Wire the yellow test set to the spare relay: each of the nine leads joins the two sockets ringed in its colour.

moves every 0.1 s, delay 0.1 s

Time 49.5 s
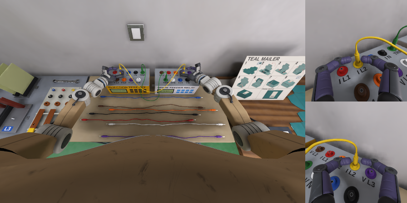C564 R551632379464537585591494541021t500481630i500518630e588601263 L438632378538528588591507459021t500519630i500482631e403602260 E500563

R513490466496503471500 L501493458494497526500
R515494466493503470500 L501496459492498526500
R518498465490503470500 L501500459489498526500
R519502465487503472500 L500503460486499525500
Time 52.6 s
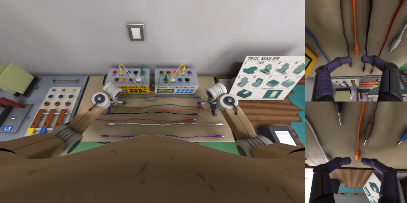C564 R595662318539592499502500600021t500481630i500518630e588604252 L424662320461592500499500400020t500519630i500482631e412604261 E500563

R504499500 L500501499
R508500501 L500503499
R511507502 L500510499
R510515501 L500515500501499500500
R507517501 L500516499
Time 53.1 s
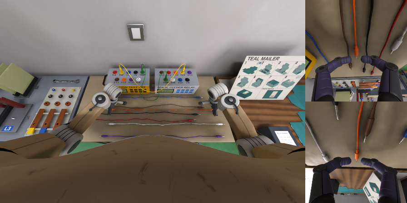C564 R598663319539592499502500600021t500481630i500518630e589604253 L424664320461592500499500400020t500519630i500482631e413604261 E500563

R503515500 L500513499
R500509499 L499508499
R499503499 L499504500
R499500499
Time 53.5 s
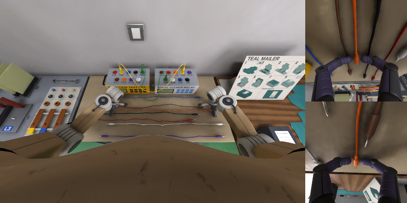C564 R600670319539592499502500600021t500481630i500518630e590603254 L424669320461592500500500400020t500519630i500482630e413604262 E500563

Li500499501
Li500498502
Rt500501501
Rt500506501i500495501 Lt500495500i500503502
L500500498
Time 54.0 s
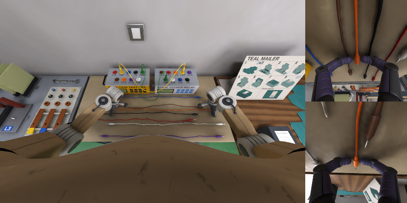C564 R600670319539592499502500600020t500481630i500518630e590603254 L424670321461592501500501400019t500519630i500483629e413604262 E500563

Ri500495500 Lt500495500i500504501
Rt500503500i500495500 Lt500496500i500499501
Rt500499500i500495500 Lt500497500i500499500
Rt500501498i500494497 Lt500497500
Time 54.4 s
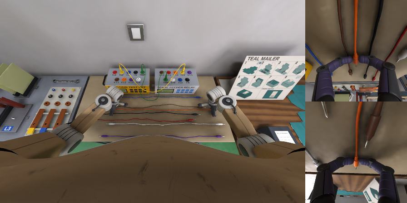C564 R600670319539592499502500600010t500487630i500513631e590603254 L424670321461592501500501400012t500513630i500484630e413604262 E500563

Rt500509493i500483489 Lt500497500
Rt500517488i500475480 Lt500497500i500499501
Rt500515491i500479485 Lt500496500
Rt500512493i500483489 Lt500498498i500505499
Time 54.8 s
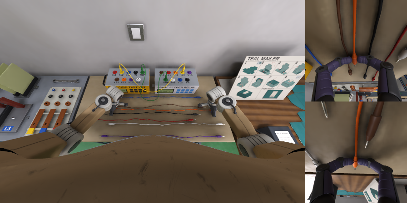C564 R600670319539592499502500600007t500487629i500510629e590603254 L424670321461592501500501400010t500509630i500483630e413604262 E500563

Rt500509496i500487493 Lt500491492i500517491
Lt500484486i500527482
Lt500483486i500529479
R500499499
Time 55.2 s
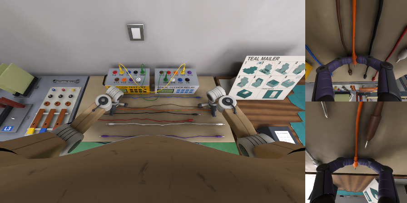C564 R600670319539592499502500600007t500487629i500511630e590603254 L424670321461592501500501400007t500508629i500484629e413604262 E500563

hold
Lt500482486
Ri500486492
hold
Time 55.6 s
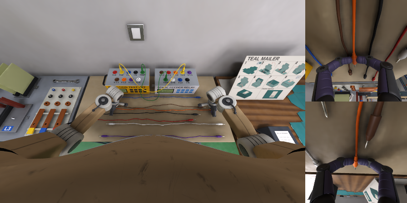C564 R600670319539592499502500600007t500487629i500511630e590603254 L424670321461592501500501400007t500508629i500484629e413604262 E500563

hold
R500498499 L500498498
R499496500501500500500 L501496498
R495489502504503502500 L503489499503497498500
R490481506508507506500 L505480501508494496500t500484488i500526483
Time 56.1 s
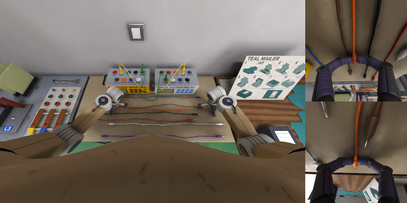C564 R600669319538592500502499600007t500487629i500511630e590603253 L424669320461592501500501400007t500508630i500484629e413604261 E500563

R481471514513512510500 L508473505514490493500t500488491i500521488
R473462523518516514500 L510468508519487491500t500491494i500516492
R468457530520518515500t500510494i500485490 L511468511521486489500t500490492i500518490
R466458532521519515500t500512493i500482488 L512471513522487489500t500488490i500521487
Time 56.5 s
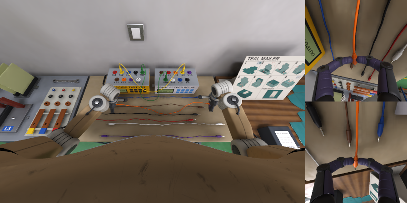C564 R591657327524596513522481596007t500488629i500511630e584606251 L428658323470594516516521404007t500508630i500485630e410605257 E500563

R465457535521519516500t500514491i500479485 L513472516522487488500t500486489i500523485
R465458534521518516500t500515490i500476483 L511473516521489487500t500484487i500526482
R464458535521517516500t500517488i500474480 L511474518521490485500
R464457535522517517500t500519486i500472476 L511475518521492485500t500483486i500528480
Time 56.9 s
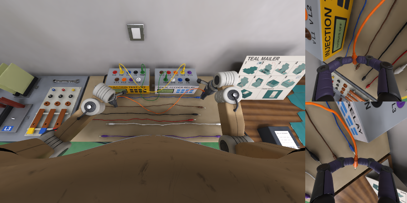C564 R576640342509592537551464578006t500488629i500511630e574607255 L434647331482590540538543418007t500508630i500485630e403604255 E500563

R464457535521517517500t500517488i500473479 L511475520521493484500t500484487i500526482
R465458534521517517500i500473478 L511475521520494483500
R466459534521517517500t500518487i500472477 L511475522519495481500t500482485i500529479
R465459534522517518500 L511475524519495480500t500481484i500530477e512508480
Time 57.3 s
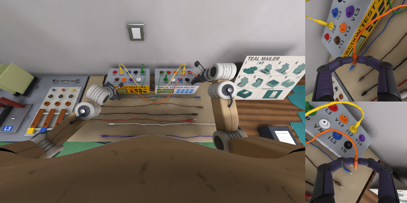C564 R562623357501579561577460550006t500488629i500511630e569606260 L439637340497578563557553437007t500508630i500485630e398602253 E500563

R466460533521517519500 L510475525518496478500e519510480
R468465531521516519500 L508476526517498477500
R468470530521517519500 L508479528514498474500
R470477527520516518500t500516489i500474480e484492517 L507481529512499472500
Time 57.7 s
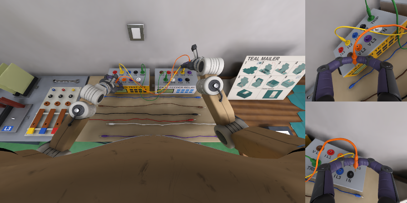C564 R548607372500558582594473519006t500489629i500511630e571602268 L443626352515559580576545453007t500508630i500485630e405606245 E500563

R474492524518515518500t500518487i500472477e474496507 L507485529509500469500
R480511520516514517500e471501497 L506490526505500469500
R486536514511510512500e476503492 L505499521502500472500
R493552508506506507500e485503491 L503506515500500479500t500482486i500528480
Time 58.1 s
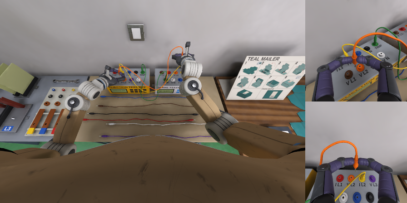C564 R538606382507538592600496494006t500489629i500511630e563600271 L446621364535540585589514457007t500508630i500485630e410607248 E500563

R498547503503502503500 L502508508500500488500t500485489i500524484
R500531500 L502505503t500488491i500520488
R501517498 L501502500t500491494i500515492
R501509498t500516489i500474481 L501501499500500500500
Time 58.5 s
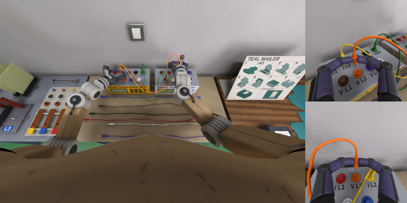C564 R537623384509534594600500491006t500488629i500511630e558601269 L447624367540534585590500457007t500508630i500485630e411606251 E500563

Rt500513492i500478486
Rt500510494i500483490
Rt500509495i500484491
hold
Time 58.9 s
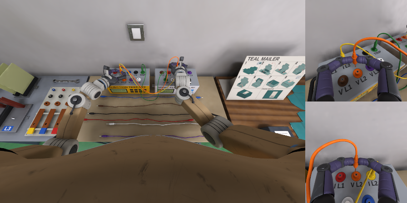C564 R537624384509534593600499491006t500488629i500511630e558602269 L447625367540534585590500457007t500508630i500485630e411606252 E500563

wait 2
R502499499
R503499499 L502498499
hold
R502499499
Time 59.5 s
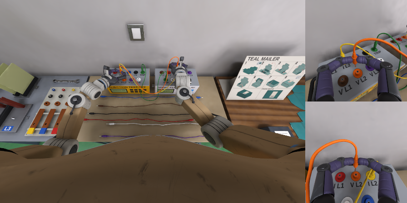C564 R537624384509535593600499491006t500488630i500511630e558602269 L447625367540534585590500457007t500508630i500485630e411606252 E500563

L501498498
hold
R501499499 L501499498
R502503497 L502504496
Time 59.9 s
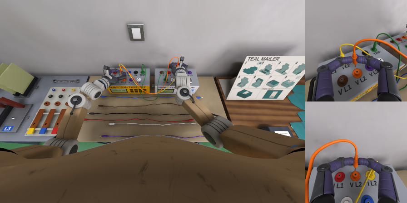C564 R538625384509535593600499491006t500488630i500511630e558602269 L447625367540534585590500457007t500508630i500485630e411606251 E500563

R502508496 L503509493
R502511496 L502511493
R502509498t500511493i500483489 L501509496
R501508499500500501500t500513492i500480487 L501508499
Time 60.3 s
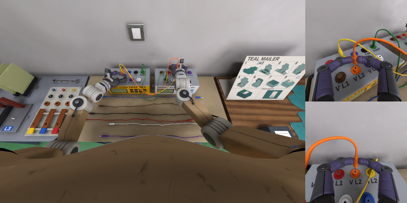C564 R538627383509534593600499491006t500488630i500511630e558602268 L448628365540534585590500457007t500508630i500485630e412607250 E500563

R501507500t500515490i500477484 L501507500
R501506499t500517489i500475481 L502505500
R501505498t500518487i500472478 L502504500
Rt500520485i500470475
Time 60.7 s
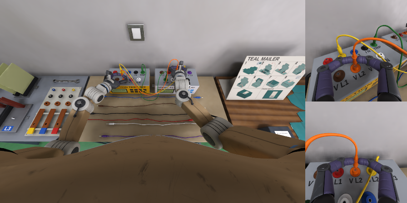C564 R538631383509534593600500491006t500488630i500511630e558602268 L448631366540534585590500457007t500508630i500485630e413607250 E500563

R501503498 Lt500489492i500518489
Lt500487490i500521486
Lt500485489i500524484
L501501499t500483486i500528479
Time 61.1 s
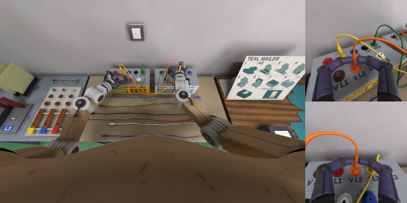C564 R538632383509534594600500491006t500488630i500511630e557602268 L448632366540534585590500457007t500508630i500485630e413607250 E500563

R501502498 L501503499t500481485i500530477
R501505498 L501506498
R501507498 L501508498
R501509498 L501508498
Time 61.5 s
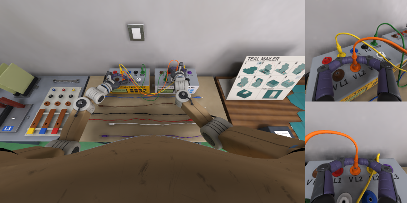C564 R538633384509534594600500491006t500488629i500511630e557602268 L448633366540534585590500457007t500508630i500485630e413607250 E500563

R501511497 L500510498
R501512497 L500512498
R501513498 L501512499
R501512498 L501509499
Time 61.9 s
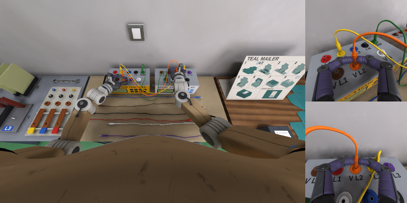C564 R538634384509533594600500491006t500489629i500511630e557602269 L448636366540533585590501457007t500508630i500485630e413607251 E500563

L501507499
hold
hold
hold
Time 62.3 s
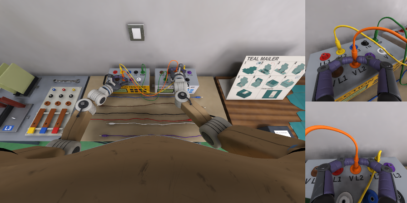C564 R538634384509533594600500491006t500489629i500511630e556602270 L448637366540533585590500457007t500509631i500485630e414607251 E500563

hold
R502508498 L502500500
R502504498
R502502498 L502499500
R501499498 L502498500
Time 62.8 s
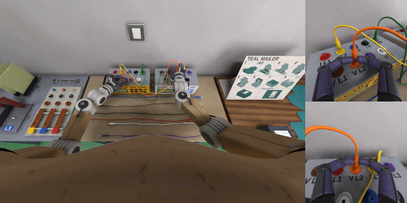C564 R538634384509534594600500491006t500489629i500511630e557602269 L448637366540534585590500457007t500509631i500485630e414607251 E500563

Lt500480483
hold
hold
L501498499
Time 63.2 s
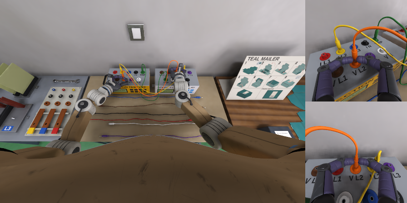C564 R538634383509535593600500491006t500489629i500511630e557602268 L448637365540534585590500457007t500509631i500485630e413607250 E500563

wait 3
Lt500487490i500519488
L502498500t500498499i500504499
L502498501t500502500i500499500
Lt500504500i500496500
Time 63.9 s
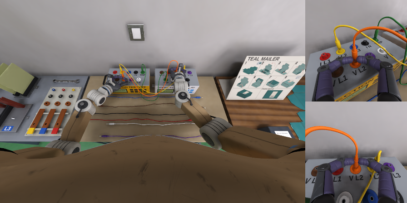C564 R538634383509535593600500491006t500489629i500511630e557602268 L448637365540534585590500457007t500509631i500485630e413607250 E500563

Lt500505500i500495500
hold
Lt500505500i500499500
Li500502500
